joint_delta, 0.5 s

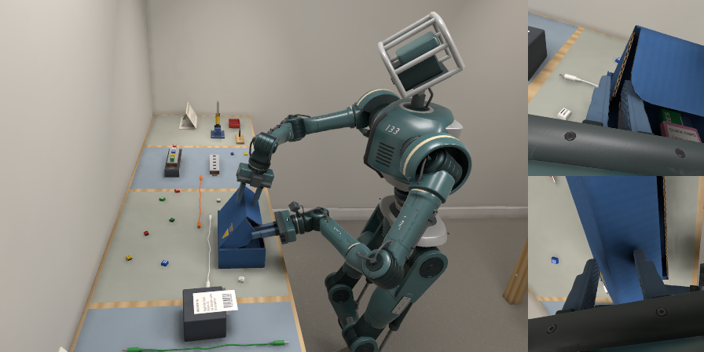R joints 74 11 -72 80 59 -95 -26, 538 -9 192, 24 -1 -97, -97 1 -24, 41. L joints 39 32 -80 109 -35 -75 -88, 519 92 134, 98 1 -21, 1 -100 3, 14. Torso joints 448. Base. Camera 676 1174 906, -14 -88 -46, -99 13 6

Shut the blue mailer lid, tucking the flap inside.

R484506490504484517503498 L456591531646522437549514 B500500500
